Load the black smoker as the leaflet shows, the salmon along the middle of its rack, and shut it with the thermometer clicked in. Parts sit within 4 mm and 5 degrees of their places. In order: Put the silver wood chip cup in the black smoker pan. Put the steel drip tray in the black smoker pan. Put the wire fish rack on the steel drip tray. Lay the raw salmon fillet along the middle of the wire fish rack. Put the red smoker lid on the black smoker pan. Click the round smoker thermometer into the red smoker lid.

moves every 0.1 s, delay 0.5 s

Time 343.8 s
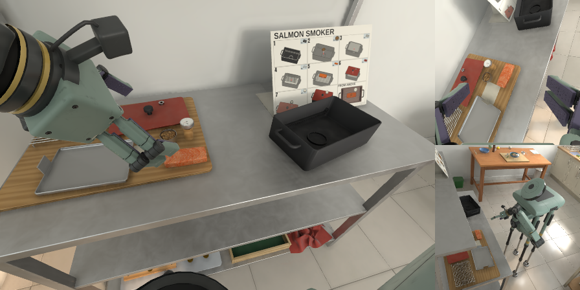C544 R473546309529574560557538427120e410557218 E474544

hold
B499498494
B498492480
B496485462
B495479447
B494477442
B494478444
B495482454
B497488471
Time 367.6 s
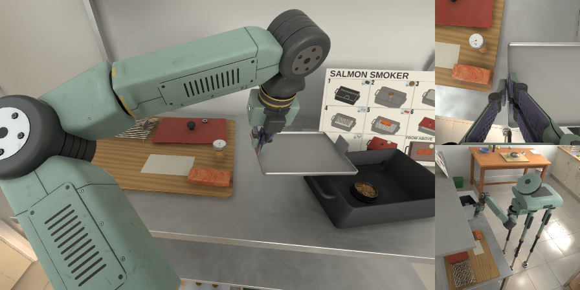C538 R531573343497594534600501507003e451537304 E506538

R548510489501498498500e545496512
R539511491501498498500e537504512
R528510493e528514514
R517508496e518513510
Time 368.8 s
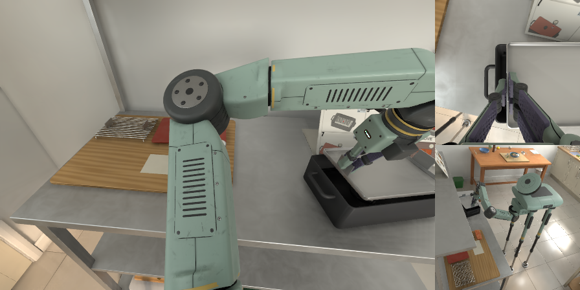C538 R577579333495594534599501513003e492539324 E506538

R500527500
R499525499
R500518500
R500513500
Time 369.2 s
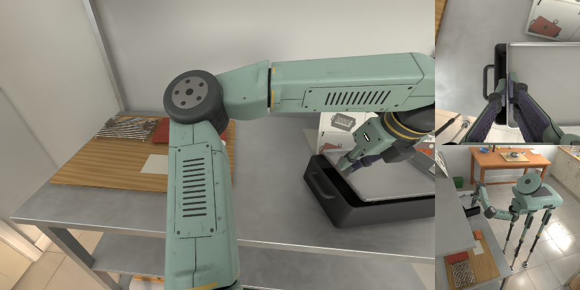C538 R577582333495593535599500513003e492540324 E506538

R500508500
R499507499
hold
R500502500
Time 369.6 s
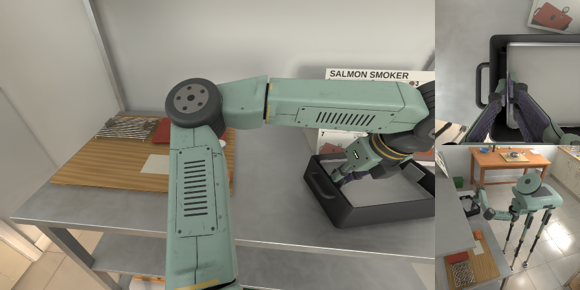C538 R577593333495593535599500513003e491544326 E506538

hold
hold
R500501500501501501510
R500501500501501501507
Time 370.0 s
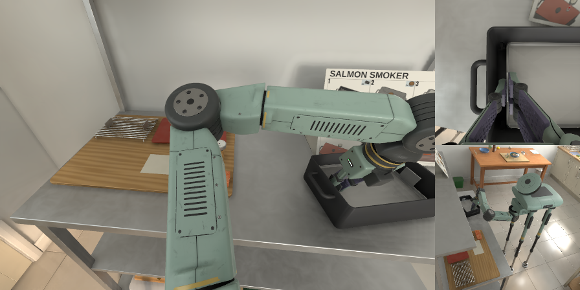C538 R577597333496594535599499513003e491546327 E506538

hold
hold
hold
hold
R500493500
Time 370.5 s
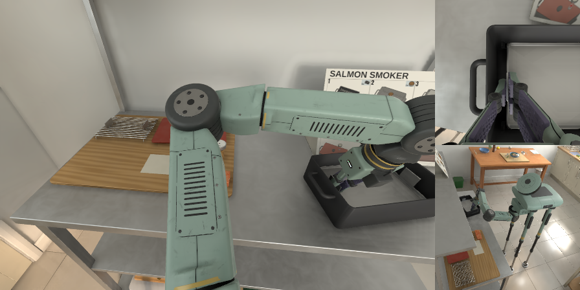C538 R577597333496594535599500512005e491546327 E506538

R500485500
R500473500
R498464501e500489495
R492459505
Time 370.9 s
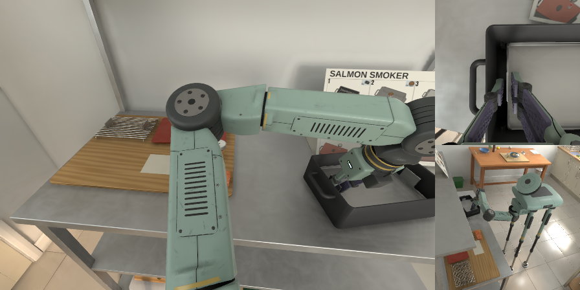C538 R577597333496593536599500512013e491545327 E506538

R483461509500500500515
R469473515500501500500
R457486521
R450497525500502500500
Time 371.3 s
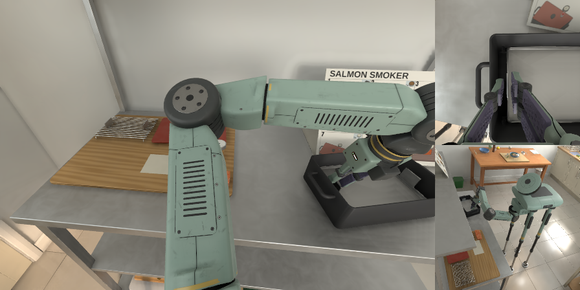C538 R577587333496593536599500512013e491542325 E506538

R449501525e452518491
R447502525500502501500e454520489
R448502525500502501500e457516485
R450502525e457504476
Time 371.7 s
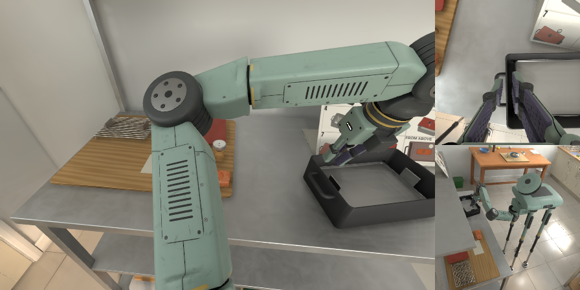C538 R565575339496593536599500511023e479540322 E506538

R449502525500501501500e459503474
R448501525500502501500
R448502525500502500500
R448502525
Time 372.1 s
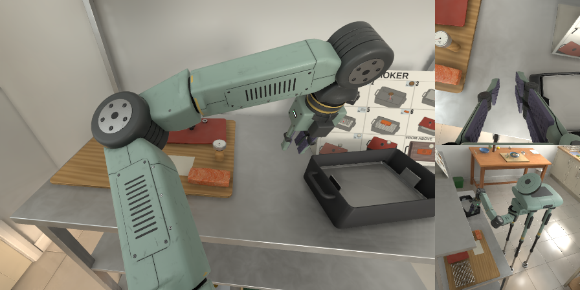C538 R543576349498593536600500508028e460547317 E506538

R449501525500501500500e474503474
R449501525501502501500e477500474
R448501525501502501500e480505478
R449502525500502500500
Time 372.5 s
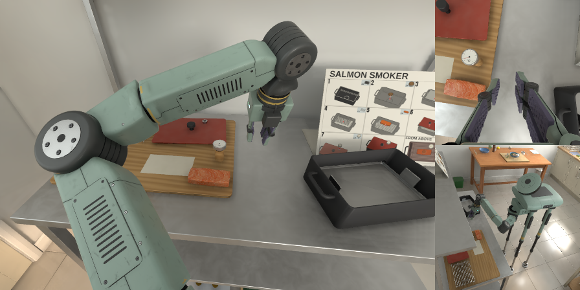C538 R521577360498593536600500505028e444551307 E506538

R448502526
R448502525501502500500
R448502525
R448502525501502501500
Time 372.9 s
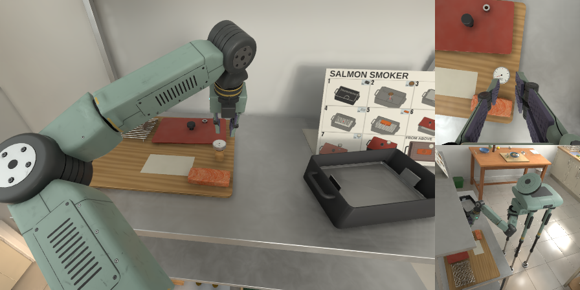C538 R500577370499593536600500503028e434554297 E506538

R448501525
R449501525500501500500
R450501525500501500500
R450502525501502501500
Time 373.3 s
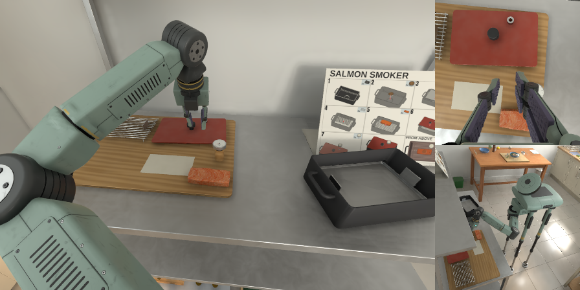C538 R478578380501593536600499500028e429558292 E506538

R449502526501502501500
R450504526
R452508527501501501500
R460514525501502501500
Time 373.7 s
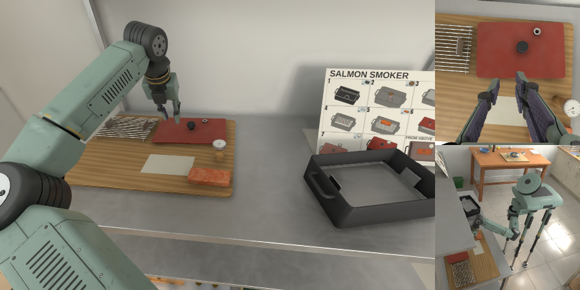C538 R456578390502593536600499498028e429560292 E506538

R471517522
R483516517501501501500
R491511511
R496506506
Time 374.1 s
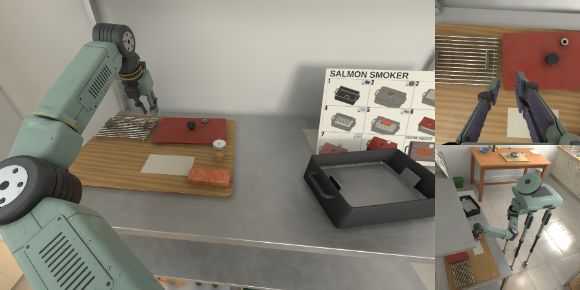C538 R435580401502593536600499495028e432561297 E506538

hold
hold
hold
R501504502500501500500
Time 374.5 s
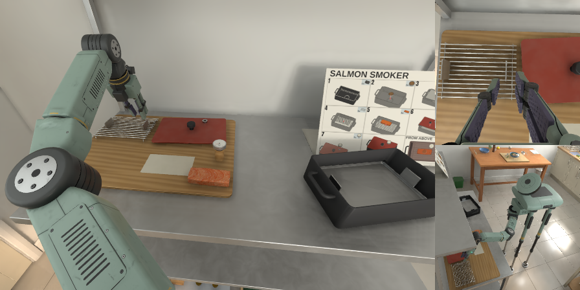C538 R426587408503593536600500493028e436562302 E506538

R502510505
R502518508500501500500
R502523510500501500500
R502522509
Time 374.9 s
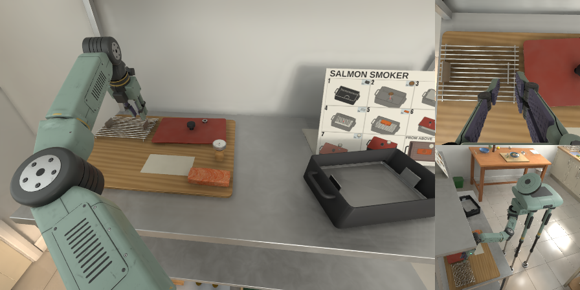C538 R425587408502593537600500493028e436563302 E506538

R501518507
R501513505
R500511504
hold
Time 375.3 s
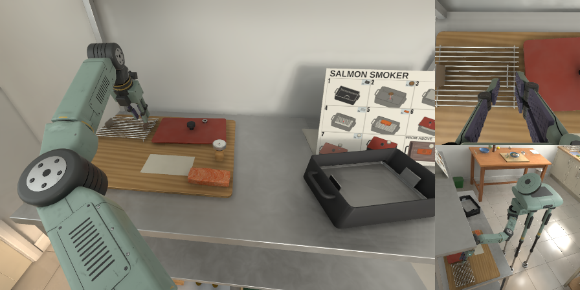C538 R426594411503593536600500492028e437566304 E506538

R500502501
hold
R500500500500500500472
hold
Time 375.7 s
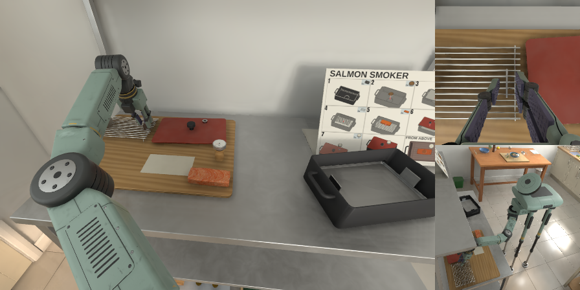C538 R427600414503593536600500491028e437569306 E506538

hold
hold
hold
hold
hold
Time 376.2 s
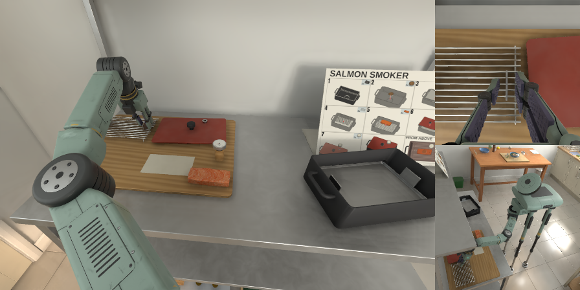C538 R426601414503593536600500491027e437569306 E506538

hold
hold
hold
R501494499
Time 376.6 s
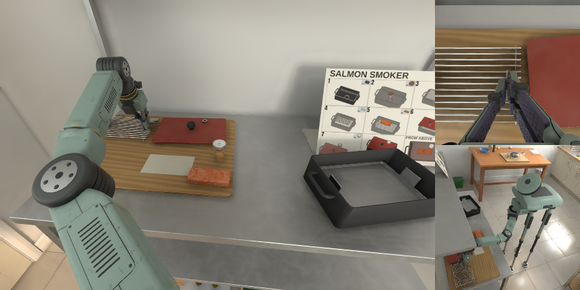C538 R426601414503593536600500491003e437569306 E506538

R501486498
R502474496
R503464493
R506454491500500501500
R511450488
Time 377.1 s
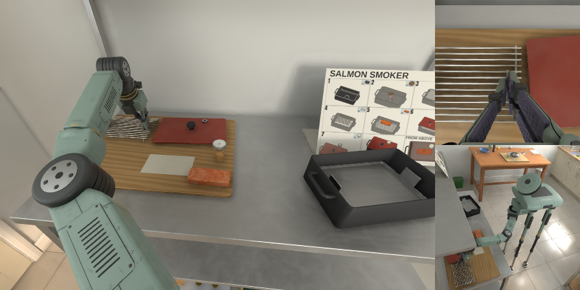C538 R426601414503593536600500491003e437569306 E506538

R522453485500499501500e501480494
R533463482
R544478481500499500500
R549490481500499500500
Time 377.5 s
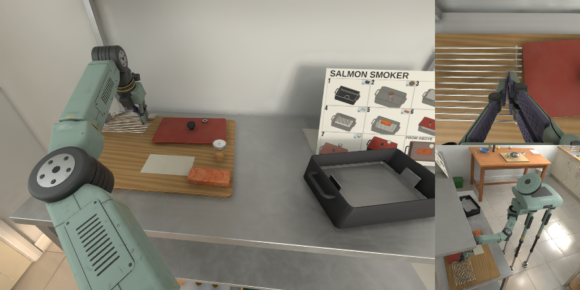C538 R428589412503593536600500491003e439562305 E506538

R553498480500499500500
R554500480499499500500
R554500480499499499500
R553500481500499499500
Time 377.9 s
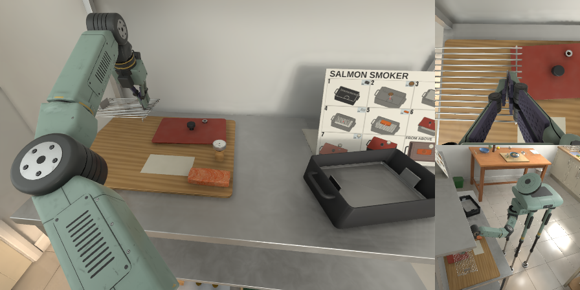C538 R438572406502593537600501493003e438555302 E506538

R552501481500498500500
R553501481
R554500480499499500500e509496508
R554500480500499500500e512495511
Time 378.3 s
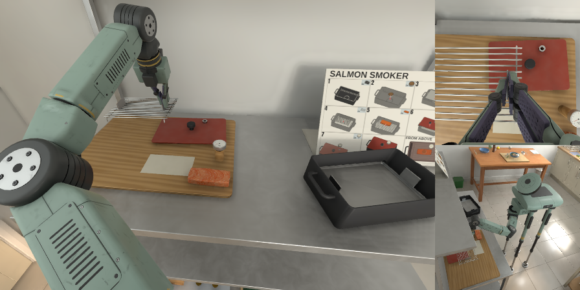C538 R460570397501593537600501495003e435555299 E506538

R552500481500498500500e513494511
R553499481
R554499481500499500500
R552500481500499500500
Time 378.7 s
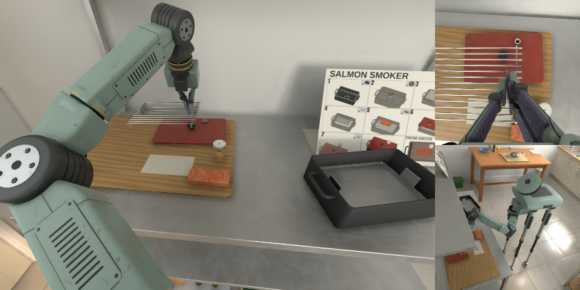C538 R482571390500593537600501498003e437553300 E506538

R551500481500498500500
R552499480
R554499480500499500500
R553500481500499500500
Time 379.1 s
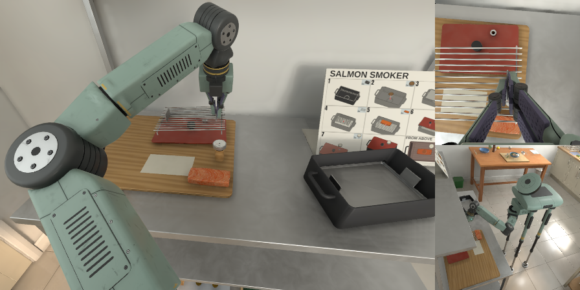C538 R504570382499593537600500500003e444549305 E506538

R552500481500498500500e535490516
R553499480
R553499481500499501500
R553499481500499500500
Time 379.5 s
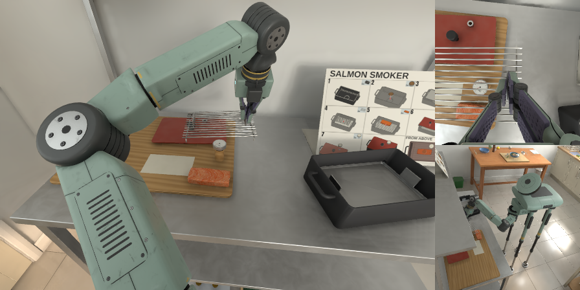C538 R526570374499593537600500503003e455544311 E506538

R552500481500498500500
R552500480
R553499480501499500500e549501512
R553499480501499500500e551509513
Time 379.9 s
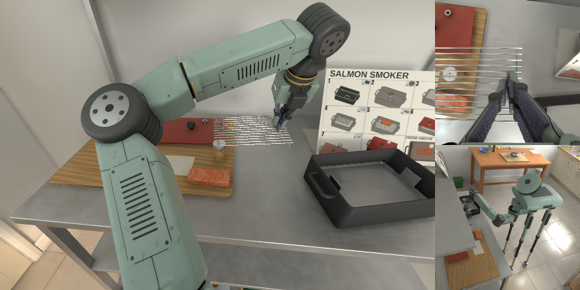C538 R548570366498593536600500505003e470539318 E506538

R553500481500498500500e553506508
R552500481
R553499480500499500500
R553500480501499500500
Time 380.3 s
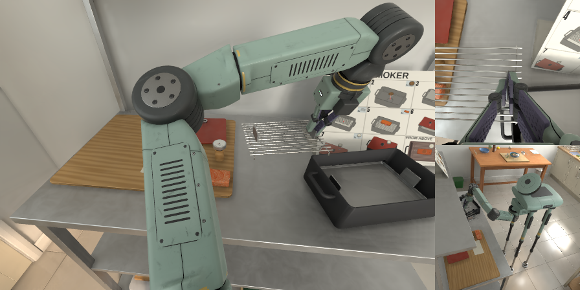C538 R570571358497593536600501508003e489536322 E506538

R552503481501498500500
R551507481
R545510483
R535512487501499500500
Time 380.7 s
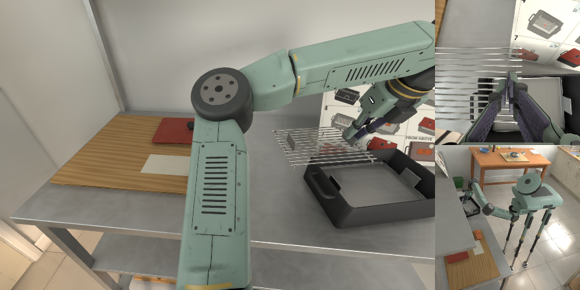C538 R593571350495593536599501510003e511537323 E506538

R524510491
R515507495
R507503498
hold
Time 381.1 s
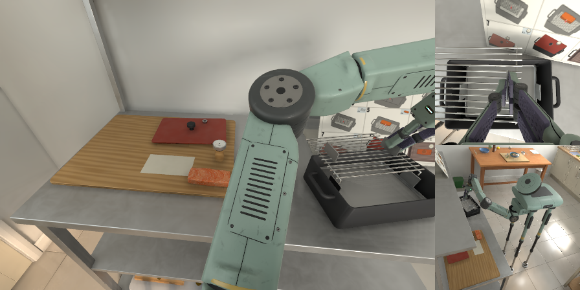C538 R614573343494593536599501513003e532538319 E506538

R500500500
hold
R500500499
R500504499499499502500
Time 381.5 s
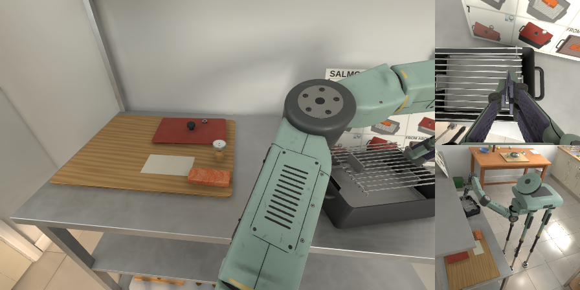C538 R624577339494593537599501514003e539540316 E506538

R500510500499499504500
R500520500
R500526500
R499527500
R500523500
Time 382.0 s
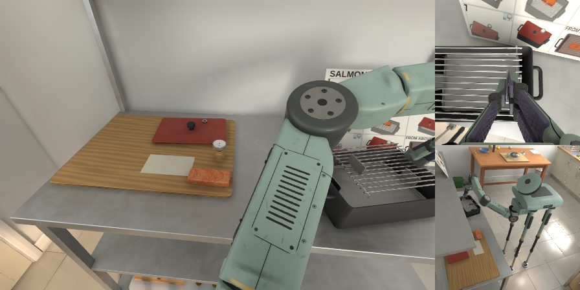C538 R624577339494593536599501514003e540541316 E506538

R500516500
R500511500
R499508500
R499507500
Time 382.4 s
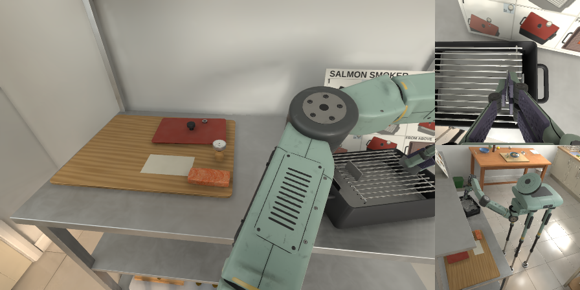C538 R624586339491593536599504515003e540545318 E506538

R500504500
R500501499
R500500499
hold
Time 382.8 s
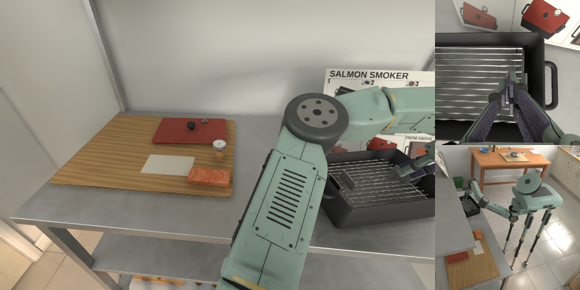C538 R624593339491593536599504515003e540547320 E506538

R500500500500500500510
R500500500500499500508
hold
hold
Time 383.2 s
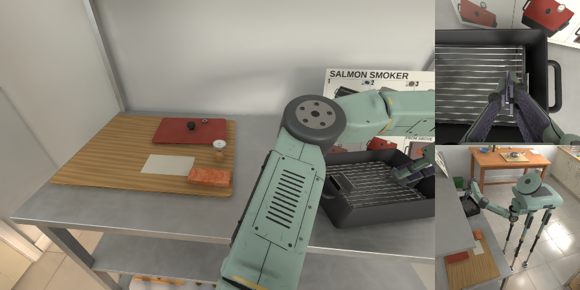C538 R624594339491593535599504515003e540548320 E506538

hold
hold
R500494500
R500485500
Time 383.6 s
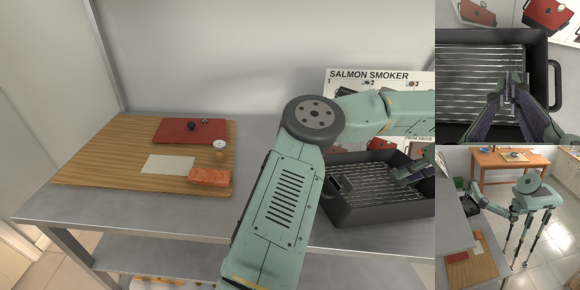C538 R624594339491593535599503515014e540548320 E506538

R499473500
R496464500500498500500
R485463501500494500500
R472468502500491499540e482487502
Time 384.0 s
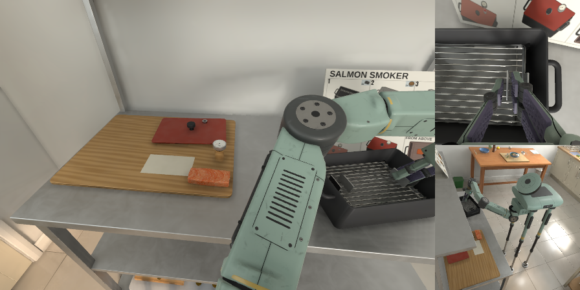C538 R624594339491593535599504515014e540547320 E506538

R457481504500488499540e466490509
R447494504499486499540e456492513
R442501505499485500540e451494512
R441502504499484500540e451496510
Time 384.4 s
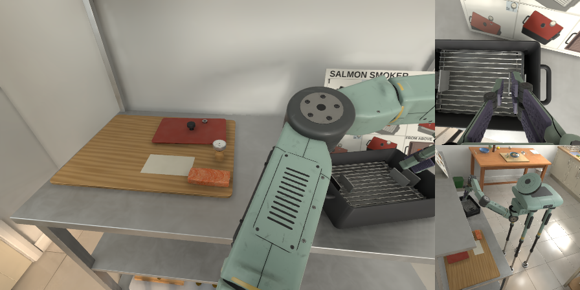C538 R621581339490593535598504519014e539541317 E506538

R440503504499484500534
R441503504499484500500
R441503505499484500500
R441503504499485500500
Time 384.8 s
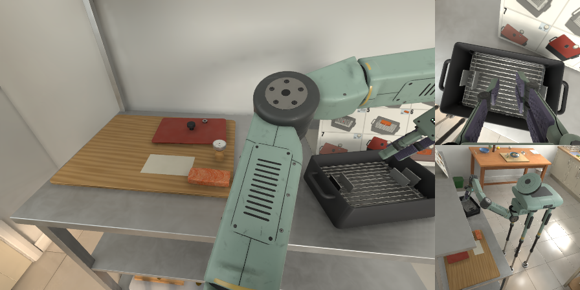C538 R601576341486593533593502537038e522538322 E506538

R440503504499485500500e449502496
R441503504499484499500e450504493
R440503504499484499500e450504490
R440503504499484500500e451504487
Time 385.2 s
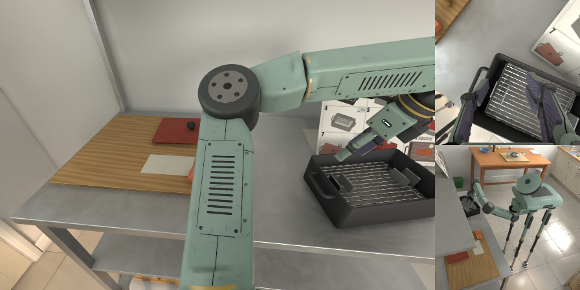C538 R577577342480594528583501556072e501536323 E506538

R441503504499484500500e453505485
R441503505499484500500e454506482
R442503505499485500500e456507479
R441506504499485500500e457509477
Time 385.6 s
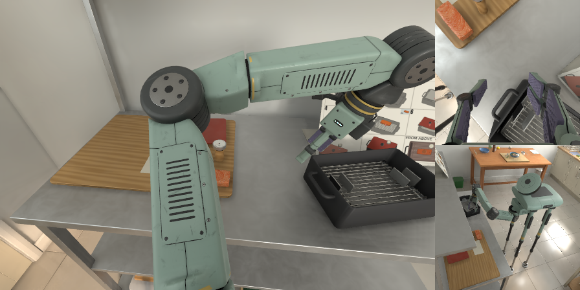C538 R552577343476594523568500573072e479537320 E506538

R444512504499485499500e460509476
R446518504499484499500e463500469
R454523504500485500500e471498472
R465524503500486500500
